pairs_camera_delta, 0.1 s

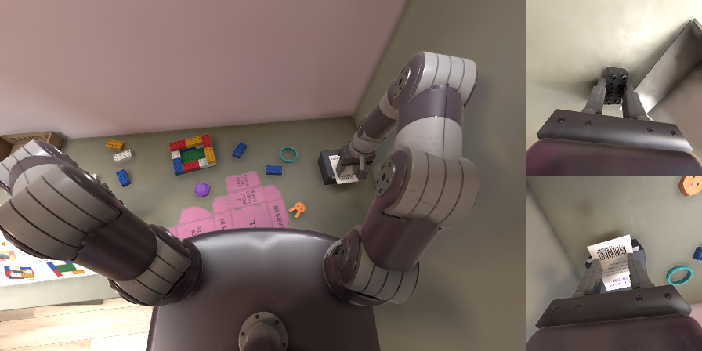R 289 -19 844, 0 46 89, -100 5 -3, 46. L -499 172 838, -20 54 82, -85 32 -42, 32. Base. Head 0 63. Camera 845, 0 -45 -89

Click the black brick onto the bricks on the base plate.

R: position x=+0 y=+0 z=+0 rotation rx=+0.0 ry=-0.1 rz=+0.0 | L: position x=+0 y=-1 z=-2 grip=-31 | base forward=+0 left=+0 turn_left=+0.0
